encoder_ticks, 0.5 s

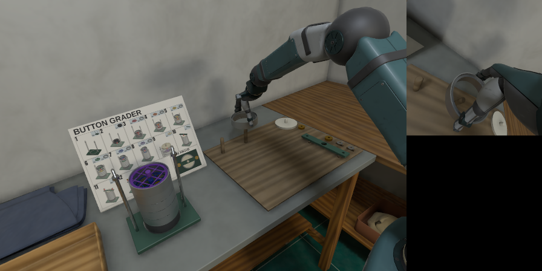R joints 29 44 77 22 0, 678 -330 139, 0 0 -100, 87 -49 0, 96, tips 15 -17 121, 22 110 123, 4 106 126. Torso joints 592. Base. Camera 177 376 586, 63 -58 -51, -72 -68 -11
2381,2545,2922,2302,2045,96,15,-17,121,22,110,123,4,106,126,592,0,0,2048

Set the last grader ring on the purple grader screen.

2299,2403,3031,2335,2048,95,16,8,127,20,94,127,4,98,127,592,0,0,2048
